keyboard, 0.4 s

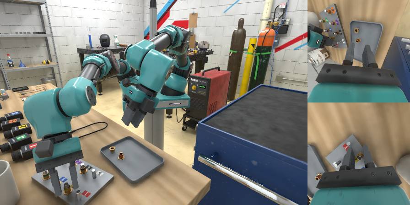R -204 331 311, 27 85 -44, -86 0 -52, 25. L -73 260 500, -46 87 -18, 71 49 50, 25. Camera 1250, 0 37 93, 100 0 0

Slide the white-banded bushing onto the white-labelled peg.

R> r9 w1 L> a2 f1 s1 k1 e1 l1
